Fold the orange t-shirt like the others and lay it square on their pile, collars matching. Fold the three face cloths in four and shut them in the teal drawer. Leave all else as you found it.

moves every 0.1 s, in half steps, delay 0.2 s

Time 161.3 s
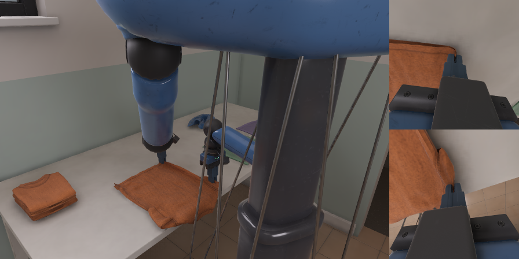C524 R521665493504600503578495562004e580615440 L466668534507600507568490573002e473598452

R488486484505494495500 L493490489507500493500
R486486484505494495500 L491490491509500493500
R486488484505492495500 L491492491509500491500
R486490484505492495500 L491492489509500491500
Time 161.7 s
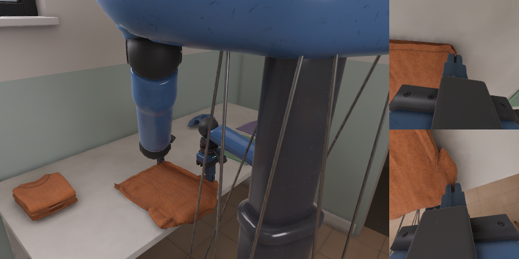C524 R518661490508599507575490565004e579615441 L464666532512598513567482572002e472601447

R484494482505494495500 L489496489509500493500
R486496482505494495500 L491498491509500493500
R486500484505492495500 L491498489509500491500
R486502484507492495500 L491500489509500491500
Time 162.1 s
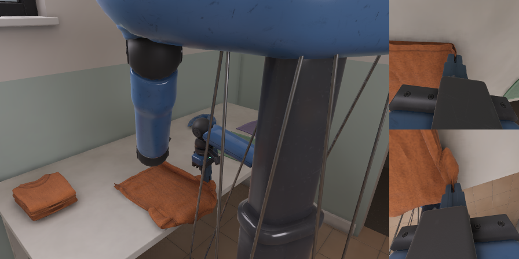C524 R515660486512599511571484569004e577615442 L462664530518596519566473571002e470604442

R484504482507492495500 L489502489509500491500
R484506482505492495500 L489502489509500491500
R486508482505492495500 L489504489509498491500
R486508484504492497500 L489504489511500491500
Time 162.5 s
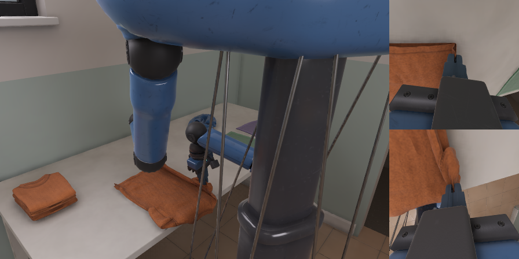C524 R511660482515597517566478572004e576615442 L460664528525593526563464568002e469607437

R486510484504494497500 L489506489511500491500
R488510484504494497500 L491506489509500491500
R488512486504492497500 L491508489509500491500
R488514486504492497500 L491510489509500491500
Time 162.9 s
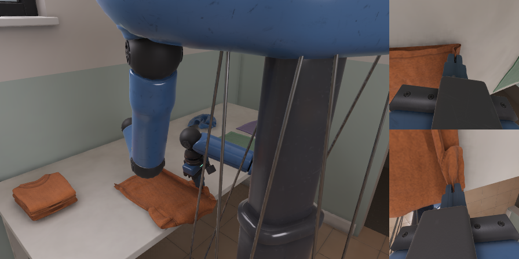C524 R508662479517596521561473574004e574615442 L457666525531589533560454566002e468608432

R490516487504492497500 L491512491509500493500
R489518489504492497500 L491512491509500493500
R493514493504494497500 L493510491507500493500
R495510495502496498500 L497506494505500495500
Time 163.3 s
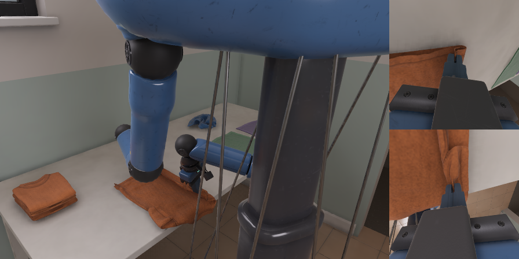C524 R506666476519595525556468577004e572615442 L455668523537584539557446562002e467610428

hold
R500500498500498500500
L500500500
hold
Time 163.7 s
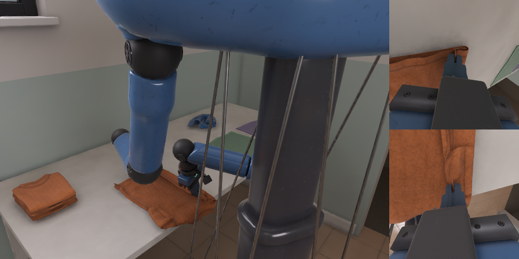C524 R505668475519594527554467578004e571615442 L455669522539582541555443561002e467610427

R500500500502500500516 L500500500500500500513
hold
hold
hold
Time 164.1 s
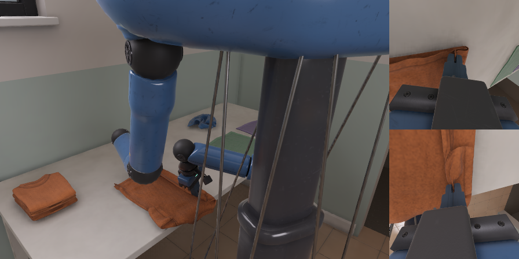C524 R505668475519594528553466578004e572615442 L455669522539582541555443561002e467610427

hold
hold
hold
hold
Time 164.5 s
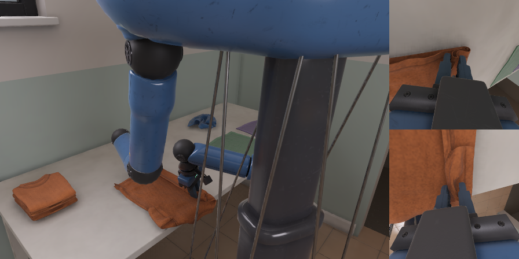C524 R505668475519594528553466578020e572615442 L455669522539582541555443561015e466610427

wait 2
R498490498496500501500 L493498491
R497480496494502503503 L484498482
R495474495491502507500 L479496477
R497472496487502508500 L479494475
R500474502485506508500 L482490480
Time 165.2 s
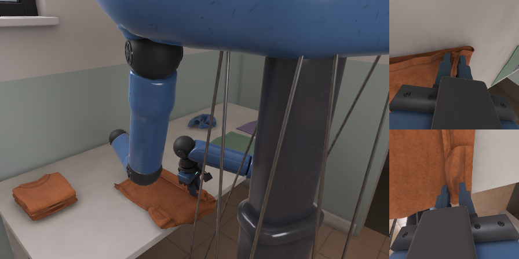C524 R504665474517595525554470578020e572615442 L452669520539582541555443561015e466610425

R501476506485508510500 L484486484500500500503
R505482511484508512500 L486482486
R506488513484508512500 L488480482500500502504
R504494513487506510500 L491480479498500504500
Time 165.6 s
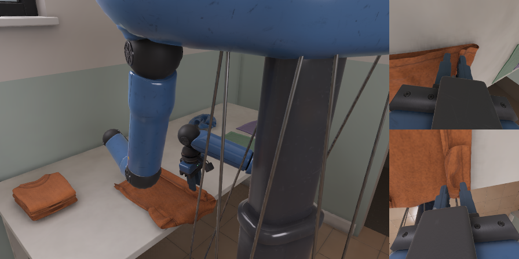C524 R504659475510599513560483578023e572615442 L448667515539582542555443561015e466611423

R504498513491504507500 L491482475493500505500
R506500513491502507500 L489480474491500507500
R508500513491502509500 L489480472491500507503
R508500513491502509500 L490480470493500507500
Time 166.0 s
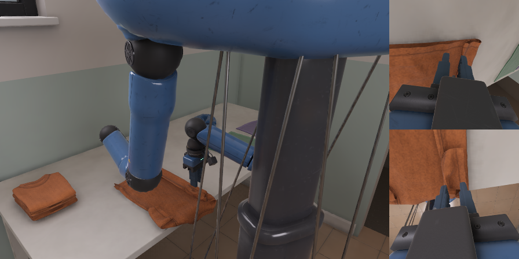C524 R505658478503600504564495577023e574615443 L446662510536585539557447562019e467612420

R508500513491502507500 L488478468493500507500
R510500513491504507500 L486478466493500507500
R510500513491504509503 L486478464493500507500
R512500516491502509500 L487478462491500507500
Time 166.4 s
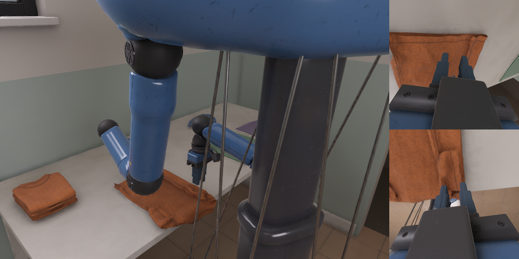C524 R507658481497600496565505576023e576615442 L443657504531589534560454565022e468613417

R514500516491502507500 L487476460491500507504
R514502516491502507500 L487474460491500507500
R512502514491502507500 L487476460493500505500
R511500511493502505500 L488480466493500505500
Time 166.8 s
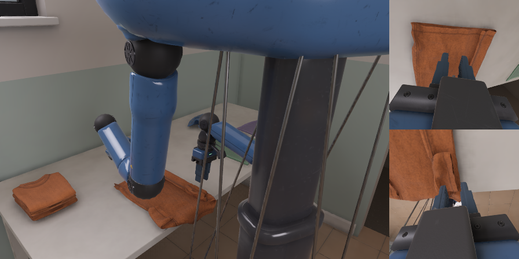C524 R510658485490599489566515574026e577615442 L439652495526592529562461568022e469613414

R507500509496502503500 L491486477
L496494487
R502500500
hold
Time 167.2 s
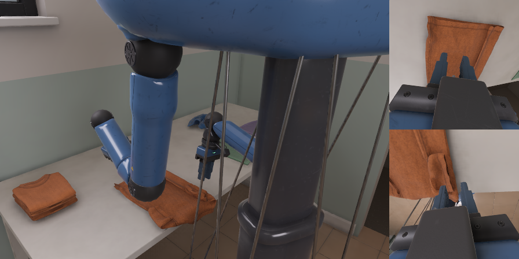C524 R512659487486598484566521572026e578615442 L437648488523594526563465569026e470614412

R500500500
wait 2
R500502498493500505500 L500498500
R502506498489500511500
R502508496484500514500
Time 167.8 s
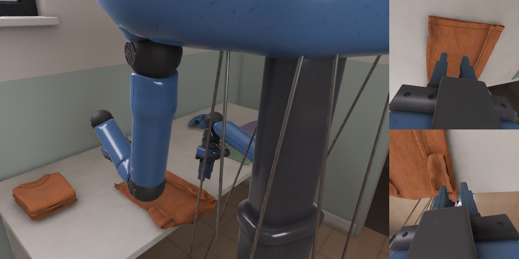C524 R512659487486598485566521572026e578615442 L437648488523594526563465569026e470614412

R501510494480500518503
R501512494479500520500
R499510496479502522500
R497510496477502521500
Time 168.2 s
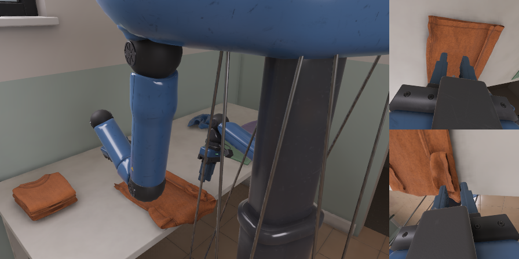C524 R512661486476593473563536568026e578615442 L437648488523594526563465569026e470614412

R497510496477500519500
R499510496479500520500
R499510496479500520500
R497512494484500514500
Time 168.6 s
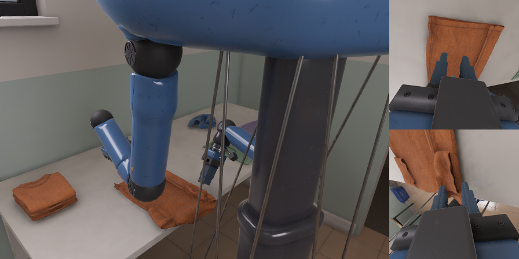C524 R512663485461582458556557560029e578615443 L437648488523594526563465569026e470614412

R495514493489500511500
R491514489
R488510486
R486506484
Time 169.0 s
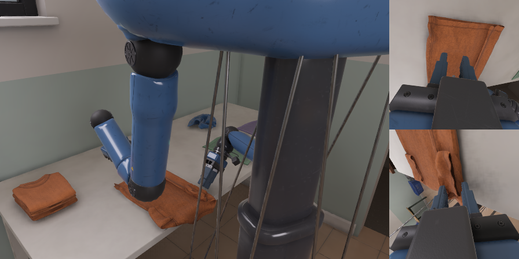C524 R511666484452571449548570552029e578615444 L437648488523594526563465569026e470614412

R486502484
R488500486
R491500489500500500495
R499502496
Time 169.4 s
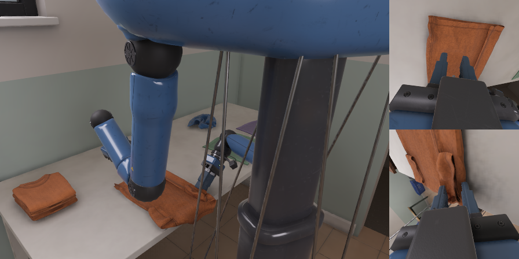C524 R508667481452571448548571552029e578615443 L437648488523594526563465569026e470614412

R502504502500500500489
R503504504
R503504504500500500494
R504504502
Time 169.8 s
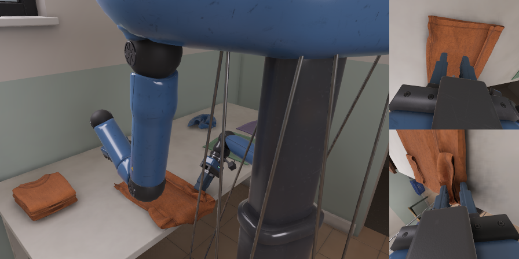C524 R507668479452571448548571552018e578615443 L437648488523594526563465569026e470614412

R504504502500500500494
R503506504500500500494
R503506504
hold
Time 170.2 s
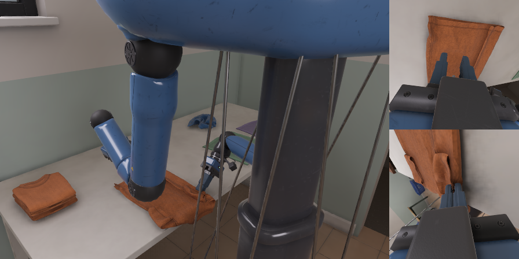C524 R508669480452571448548571552004e578615443 L437648488523594526563465569026e470614412

hold
R500500500
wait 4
R500494500502500498500
R500486500505500495500
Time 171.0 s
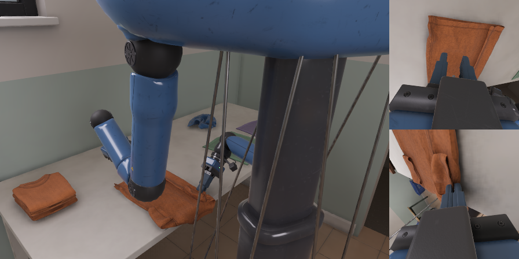C524 R508670481452571448548571552004e578615444 L437648488523594526563465569026e470614412

R500478498507498493500
R498474498509500491500
R495472495511504489500
R493474495511506489500
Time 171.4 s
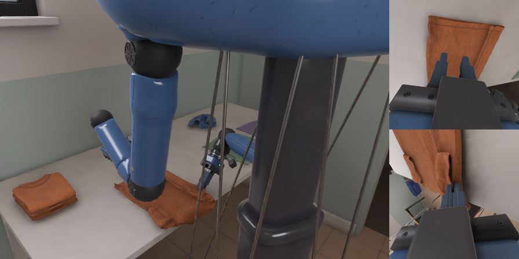C524 R508666481455575451551566555004e578615443 L437648488523594526563465569026e470614412

R491474493512508487500
R487476490514508486500
R485482488514508488500
R483488488514510488500
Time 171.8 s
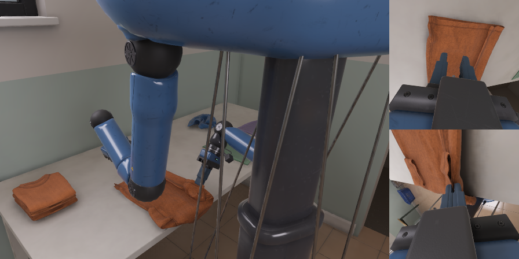C524 R506660479460583461560556558004e579615441 L437648488523594526563465569026e470614412

R482494486512512485500
R480500485512514483500
R478500485512514485500
R478500485512514485500
